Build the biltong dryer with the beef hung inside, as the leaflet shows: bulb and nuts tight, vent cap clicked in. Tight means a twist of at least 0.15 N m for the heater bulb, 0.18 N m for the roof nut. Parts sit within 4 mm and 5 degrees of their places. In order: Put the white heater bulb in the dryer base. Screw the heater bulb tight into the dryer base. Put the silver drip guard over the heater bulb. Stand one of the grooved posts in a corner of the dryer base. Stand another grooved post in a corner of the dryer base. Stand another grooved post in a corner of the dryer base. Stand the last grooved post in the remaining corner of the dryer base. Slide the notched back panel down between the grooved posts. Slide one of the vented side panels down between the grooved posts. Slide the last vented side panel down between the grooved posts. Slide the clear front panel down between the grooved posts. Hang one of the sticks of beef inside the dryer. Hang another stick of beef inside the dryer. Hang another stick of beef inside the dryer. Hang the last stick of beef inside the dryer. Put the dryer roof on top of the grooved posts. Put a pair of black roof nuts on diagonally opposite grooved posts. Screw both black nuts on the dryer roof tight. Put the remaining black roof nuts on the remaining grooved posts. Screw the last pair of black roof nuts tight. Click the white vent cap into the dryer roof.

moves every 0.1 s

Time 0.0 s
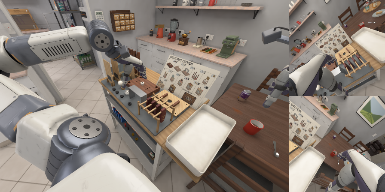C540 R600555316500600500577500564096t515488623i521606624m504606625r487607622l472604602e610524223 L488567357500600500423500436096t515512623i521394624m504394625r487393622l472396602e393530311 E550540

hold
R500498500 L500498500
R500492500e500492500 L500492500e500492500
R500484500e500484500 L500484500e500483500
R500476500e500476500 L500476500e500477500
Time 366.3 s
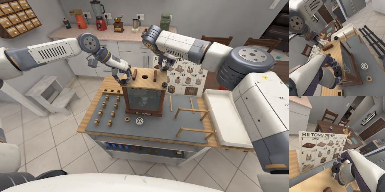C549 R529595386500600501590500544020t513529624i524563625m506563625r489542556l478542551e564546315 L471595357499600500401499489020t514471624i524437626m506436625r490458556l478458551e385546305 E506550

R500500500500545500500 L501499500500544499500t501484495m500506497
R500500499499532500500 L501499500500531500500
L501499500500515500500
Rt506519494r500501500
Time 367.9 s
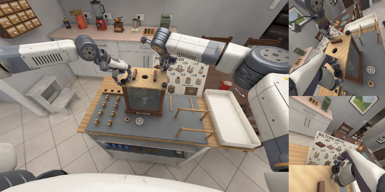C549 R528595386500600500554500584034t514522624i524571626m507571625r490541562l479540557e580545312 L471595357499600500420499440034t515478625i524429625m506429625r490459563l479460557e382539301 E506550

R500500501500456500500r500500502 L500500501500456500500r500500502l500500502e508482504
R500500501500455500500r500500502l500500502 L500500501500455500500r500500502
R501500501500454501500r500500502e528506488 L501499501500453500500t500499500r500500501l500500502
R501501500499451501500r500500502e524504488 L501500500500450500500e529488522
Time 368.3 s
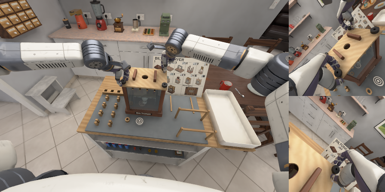C549 R528595385501600500496500600034t515522624i524571626m507571625r490541564l478539559e593547306 L471595357500600500468500405034t515478625i524429625m506429625r490460566l479461559e386534303 E506550

R501500500500451501500 L501500501500449501500
R501499501500452501500 L500500501500450501500
R501501502500454501500 L500501501500452501500e541491525
R500501502499453501500 L500501500499452501500
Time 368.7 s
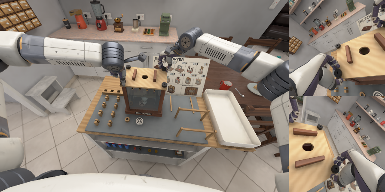C549 R528595385501600500437500578034t515522624i524571626m507571625r490541565l478539559e596551304 L471595358501600501532500405033t515477625i524429625m506429625r490460566l478461559e399530313 E506550

R499500501500451500500 L500501500499451501500
R499500500500451500500 L500501499499451501500e542497519
R500500500500455500500 L500501499499454501500e541486512
R500501501500458500500 L500500500499457501500e539479507
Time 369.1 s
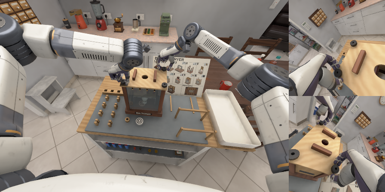C550 R528595385500600500403500526034t515522624i524571626m507571625r490541565l478539559e586556309 L471595357500600501582500443033t515477625i524429625m506429625r490460566l478461559e415528319 E506550

R500500500500462500500 L500499500499463501500e533482504
R499499499500476500500 L500499499499477500500
L499500499500490500500
R500500500500498499500 L499500499
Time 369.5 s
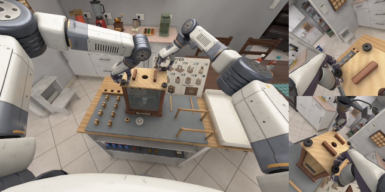C550 R528595385500600500400500491034t515522624i524571626m507571625r490541565l478539559e572554313 L471595357500600500597500475033t515477625i524429625m506429625r490460566l478461559e424523320 E506550

L501499500500500500500
hold
hold
hold
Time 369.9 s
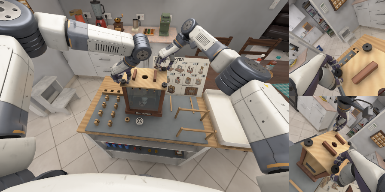C549 R528595386500600500400500490034t515522624i524571626m507571625r490541565l478539559e570553314 L471595357500600500597500475033t515477625i524429625m506429625r490460566l478461559e424523321 E506550

hold
hold
R500500500
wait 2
Rt500507500i500494500m500495500 Lt500495500i500506500m500506500
R500500500500502500500t500510500 L499500500500502500500i500510500m500509500
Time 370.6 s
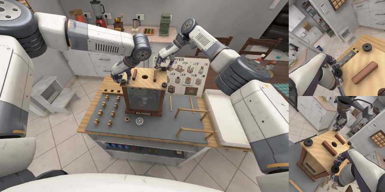C549 R528595386500600500400500490031t515524624i524569626m507570625r490541565l478539559e570553314 L471595357500600500597500475031t515476625i524430625m506430625r490460566l478461559e424523320 E506550

R500500499500504500500t500504500i500494500m500495500 L499500500500504500500t500495500i500504500m500504500
R500500499500506500500t500498500i500495500m500495500 L499500500500506500500t500495500i500504500m500504500
R500501500500509500500t500501499i500498499m500498500 L500500500500509500500t501492498i499502499m500502499
R500501501500520500500t501514497i499494498m499496498r500500499l501500499 L500500500500520500500t501482495i498508498m500508497r500500497l501500498e490495495
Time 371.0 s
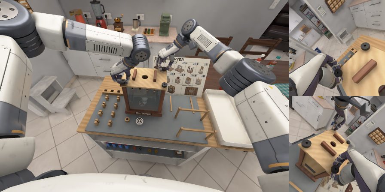C549 R528595386500600500400500498023t515525624i524564626m507564625r490541565l478539559e575555313 L471595358500600500595500468022t515472625i524435625m506435625r490460566l478461559e422523320 E506550

R501500500500532500500t503526492i498490496m499492496r500500497l501500497 L500500501500532500500t502473490i498513496m500512495
R501500499501543500500t504531489i498486496m499489495 L500500500500543500500t502475491r500500497l501500497e471493487
R500500499501548501500t504528490r500500497 L500500500500547500500i498513496m500512495r500500497
R499500500501550501500t504524492r500500497l500500498 L499500500500550500500t501477492l501500498
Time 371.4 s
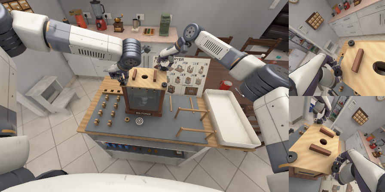C549 R528595386501600500412501547019t514530624i525564626m506564624r490541562l479540557e591556307 L471595358500600500567500426019t516470624i524436625m506436625r490460562l479461556e412521316 E506550

R498500500500549501500l500500498 L499500500500548499500t501479493m499511496r500500497l500500498e458503480
R498500500500548501500t504521493i497488496m500491497r500500497l500501498 L499500500500547499500i498511497r500500497l500500498
R499500500500549501500t504520493i497489496m500492497l501501498 L499500500500548499500t501480493i499511497m500510496l500500498
R499500500500549500500t504518494i498490497m500493497r500501497l500501498 L499500500500549500500t500481494i499510497m500509497r500499497l500499498e460513476
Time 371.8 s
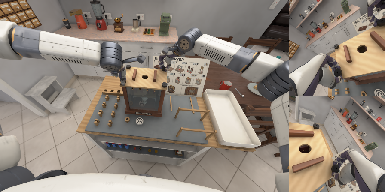C549 R528595385500600500457500590019t514530624i524564626m506564625r490541559l479540554e597550304 L471595358499600500509500400019t516470624i523436625m505437625r490460559l479461554e397523308 E506550

R499500501500548500500t504517495i498490497l500501498 L499500501500548499500t500482494l500499498
R499500501500546500500t504516495m500494497r500501498l500501498 L499500501500546499500t500483494
R499500501500545500500t504517495 L499500501499544499500t500484495i499509498m500508497r500499499l500499499e479510485
R499500501499544499500 L500500501500543499500l500499499
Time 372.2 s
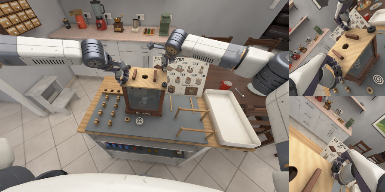C549 R528595385499600501518500598020t514529624i524564626m506564624r490542557l478542551e589546308 L471595358499600500449499414019t515471624i524436625m505437625r490459557l478459552e386528301 E506550

R499500501499542499500t504519494i498489497m500493498r499501499 L500500501500541499500t500483495r499499499
R500500501499541499500 L500500501500540499500t500484495r499499499e493523501
R500500501500543500500 L500500501499542500500e497536508
R500500501500545500500 L500500501500544500500t500485495i498507497m500507497r500499499e502545513
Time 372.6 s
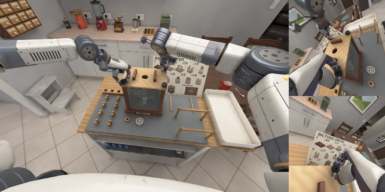C549 R528595386499600501566500575020t514529624i524564626m506563625r490542556l478542551e576545313 L471595358499600500412499452019t515471624i525436626m506437625r490458556l478459551e383536301 E506550

R500500501499548500500 L500500501500547499500e509545517
R500500501499548499500t505518495i499490497 L500500501500547499500t500485496
R500500501499548499500 L500500501500547500500t500483495i499508498
R500500500499539500500 L501499500500539500500t501480493i499510497m500509496
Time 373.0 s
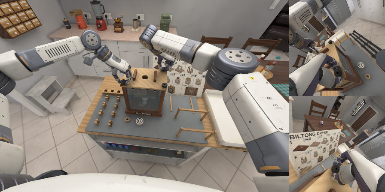C549 R529596386500600501597499522020t513529624i524563626m506563625r489542556l478542551e556548315 L471596358500600500401500512020t515471624i524436625m506437625r490457556l478459551e389550308 E506550

R500500500499523500500t506517495i498492497m500494497 L501500500500523500500t501479493
hold
Lt500480494
Rt506518494i499491497
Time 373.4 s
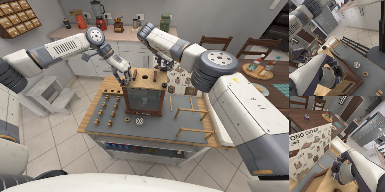C549 R528596386501600501600499503020t514529624i524564625m506563624r489542556l478542551e548549315 L471596358500600500405500532019t515471624i524437625m506437625r490457556l478459551e392551311 E506550

R500500500500500500500t506520494i499490497
hold
Rm500493497
Ri498489497
Rt505517495i498490497m500494498 Lt501482495i498508498m500508497
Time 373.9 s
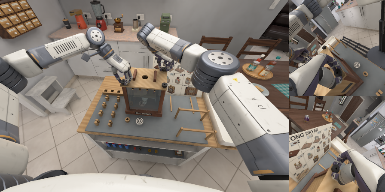C549 R528596386501600502600499503020t514529624i524564626m506564624r489542556l478542551e548549315 L471596358500600500405500531019t514471624i524437625m506437625r490457556l478459551e392551311 E506550

R501500501499498501500t502508498i499496499m500497499 L500500501500498500500t501492498i499504499m500504499
R501500500498495501500t500499500i500501500m500501500 L500500501500495500500t500501500i500499500m500499500
R500500500498486501500t500498500i500503500m500503500 L500500501500485500500t500503500i500498500m500497500
R500500500499474500500t500496500i500505500m500505500 L500500501500474500500t500504500i500496500m500496500
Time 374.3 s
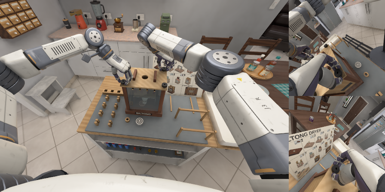C549 R528596386500600501599500515024t514527624i524566626m506566625r489542556l478542551e551549315 L471596358500600500402500519024t514474624i524435625m506434625r490457556l478459551e391551310 E506550

R500500500499462500500t501495500i500506500m500506500r500498502l500499502 L500500500500462500500t500505500i500494500m500494500r500501502l500501502
R501500499499455500500m500505501r500498506l500499503e554495496 L500499499500455500500t501504500i500494500r500502506l501503503e478484478
R500499498499452500500t501498500m500502501l501497504 L501499498500452500500t501502500i500497500m501497500r500501504l501502505
R501499498500453500500r500500504l501499505 L501499499500453500500r500502504
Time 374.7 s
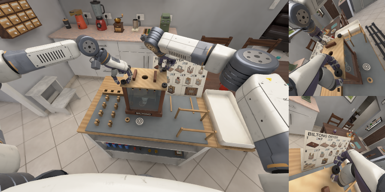C549 R528596386501600500574499568034t515522624i524571626m506571625r490540561l478539555e570547314 L471596358499600500408499462034t515478624i524429625m506429625r490459560l479461555e383546303 E506550

R500500499500454501500l501499504e546497488 L501500499500454500500r500501505l500500502e493484491
R500501500500456501500r500500502l500500503 L500500501500455500500l500500502e499480496
R500501501499456500500r500500502 L500500501500455500500r500499503
R500500500500456500500r500500502l500500502 L501500501500455500500r500500502l500500502
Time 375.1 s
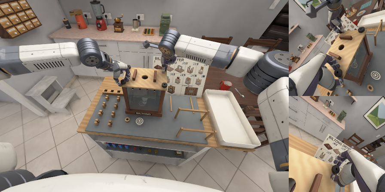C549 R528596386501600500523500597034t515522624i524571626m506571626r490540564l478539559e586547309 L471596357500600499445499417034t515478624i524429625m507429625r490460565l478461558e382539301 E506550

R500500500500454501500r500500502 L501500500500454500500r500500501e517490515
R501501500500451501500e526505488 L501500501501450500500l501500502
R501500501499450501500 L500500501500449501500
R501500501499450501500 L500500501500449501500e538488527
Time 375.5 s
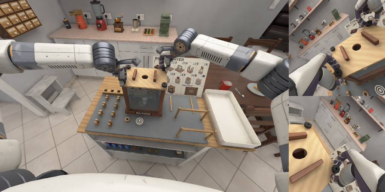C549 R528595385501600500460500592034t515522624i524571626m506571626r490540566l478539560e596549305 L471595358500600500506500400034t515478624i524429625m507429625r490460566l479461559e391536308 E506550

R500500502500451501500 L500500501500451501500
R500501502500451501500 L500500500500450501500
R500501501500451500500 L500501499499450501500e542499523
R499500500500451500500 L500501499499451501500e544492519
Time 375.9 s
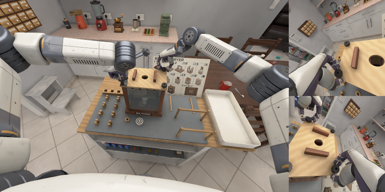C549 R528596386501600500413501548034t515522624i524571626m506571626r490540566l478539560e593555306 L471595358500600501566500425034t515478624i524429625m507429625r490460566l479461560e406534317 E506550

R499500500500454500500 L500501500499454501500e542482513
R499500500500457500500 L500500500499457500500e540474507
R500500500500462500500 L500500499499461500500e536474503
R499499499500474500500 L500499499499474500500
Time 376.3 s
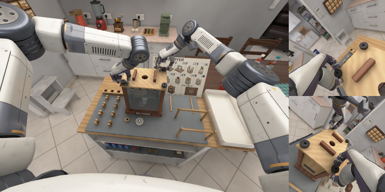C549 R528596386500600500400500496034t515522624i524571626m506571626r490540566l478539560e576555312 L471596358500600500596500471034t515478624i524429625m507429625r490460566l479461560e421525320 E506550

R499500499500488500500
L499500500500498500500
hold
hold
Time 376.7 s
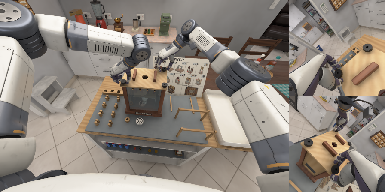C549 R528596385500600500400500490034t515522624i524571626m506571626r490540566l478539560e571554314 L471595358500600500597500475034t515478624i524429625m507429625r490460566l479461560e423524321 E506550

hold
hold
Rt500505500i500494500m500495500 Lt500495500i500505500m500505500
R501500500500502500500 L500500500500502500500
R501499500500504500500i500494500m500494500 L501500500500503500500t500495500i500505500m500505500
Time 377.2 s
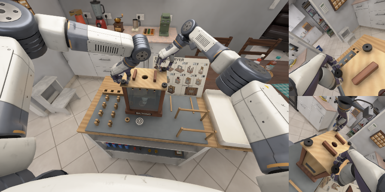C549 R528596385500600500400500491026t515526624i524567626m506567626r490540566l478539560e572554314 L471596358500600500597500474027t515474624i524432625m507432625r490460566l479461560e423524321 E506550

R501500500500506500500t500504500i500495500m500495500 L501500500500505500500t500495500i500505500m500505500
R500500500500508500500t500504500 L501500500500509500500i500505500m500505500
R500500500500519500500t501505499i499496499m500497499l501500499 L499500500500519500500t500495499i499502500m500503499e490494495
R500500500500531500500t502516495i498492497m500493496r500500498l501500497 L499500500500531500500t501483495i498506498m499506497r500499498l500500498
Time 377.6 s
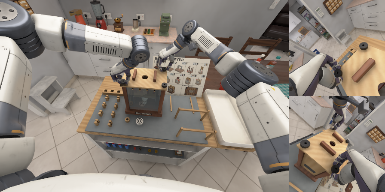C549 R528596386500600500400500504022t514527625i524564626m506564626r490540566l478539560e578556312 L471596358500600500592500462022t515473625i524436626m507436626r490460566l479461560e421523320 E506550

R501500500500542500500t504524492i498488496m500489495r500500497 L500500499500541500500t502474490i498510496m499510495r500500497l500500497
R500500500500548500500t503521493i498490496m500491496l501500497 L501500499500548500500t501478492i499509496l501500497e465497485
R499499499501550501500t503521493i498488496m500490496r500500497l501500497 L500500500500550500500t501479493i499512497m500511496r500500497l501499497
R499499499501548501500r500500497 L499499500500549500500t501479493i498512497r500500497
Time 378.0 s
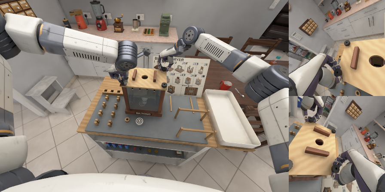C549 R528596386501600500420501560019t514529624i524563625m506563625r490540562l479539556e594555306 L471596358500600500555500417019t516470624i524436625m506436625r490460563l479461556e409522315 E506550

R499500500500548501500t503520494l500500498 L499499500500548500500t501478492m500512495r500500497l500500498e458507479
R499500500500548501500i498489497r500501497l500500498e501489500 L499500500500548499500t501478493m500511496r500500497l500500498
R499499500500549500500 L499500500500548499500t500480493l500500498
R499499500500548500500t503518495m499491497r500501497l500501498 L499500500500547499500t500481494i499510497m500510496r500499497l500499498e466511477
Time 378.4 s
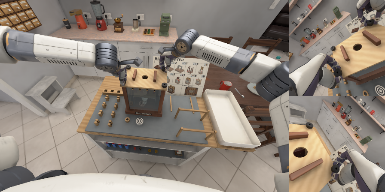C549 R529596385500600500471500596019t514529624i524563626m506563625r490541559l479539554e596551305 L471596358499600500493500400019t516470624i524436625m506436625r490460559l479460553e393526306 E506550

R499499501500547500500t503517495i498490497m499492497 L500500501500545499500m500509496l500499498e475505480
R500500501500545500500t503516495i498491497r500501498 L499500501499544499500t500482494i499509497
R500500500500544500500m500493497l500501499 L500500501499543499500t500483495m500508497r499499499l500499499
R500500500500542500500t503515496r500501499e464494514 L500499501500541499500
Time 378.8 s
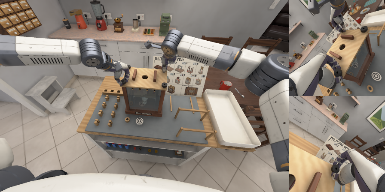C549 R529596386500600501531500595020t514528624i524563626m506563625r490542557l478540552e587548309 L471596357499600499438499421019t515471624i524436625m506436625r490459557l479459551e385528300 E506550

R499499500499540500500r500501499l500501499 L500499501500539499500r499499499e492525501
R500499500499542500500t503516495 L500499501500541499500i498508498r500498499e494538506
R500500500499545499500t503517495r499501499 L500500501500544499500e501546512
R500500500499548499500 L500500501500548499500e509546517
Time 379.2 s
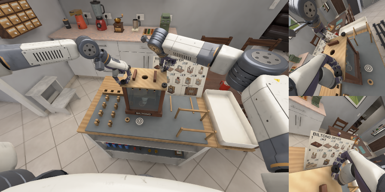C549 R529596386500600501576500565020t514528624i524563625m506563625r490542556l478541551e572547313 L471596358499600500407499464020t515471624i524436625m506436625r490457556l478458551e383541302 E506550

R500499500499547500500 L500500500500548500500
R500499501499546500500 L500500500500547500500
R500500500500540500500t504518495 L501499500500539500500t500484495
R500499499500525500500 L501499500500524500500
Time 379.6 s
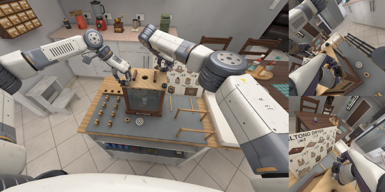C549 R528597386500600501599500511020t513528624i524563625m506563625r489543556l478541551e552550315 L471597358500600500403500524020t515471624i524436626m506436625r490457556l478458551e391551310 E506550

R500499499499510500500 L500500500500509500500i499508497
R500499500499502500500
Lt499484495
Lt500483495
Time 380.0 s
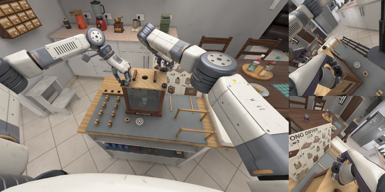C549 R528597386501600501600499502020t513528624i524563625m506563625r489543556l478541551e548550315 L471597358500600500405500532020t515471624i524437625m506436625r490457556l478458551e392551311 E506550

Rt504515496i499493498m500493498 Lt500485495i499507498m500507497
R500500500499498501500t502506499i499497499m500497499 L500499500500498500500t500494498i500503499m500503499
R500500499499494501500t500499500i500501500m500501500 L500499501500495500500t500501500i500499500m500499500
R500500500499484500500t500497500i500503500m500503500 L500500501500484500500t500503500i500497500m500497500
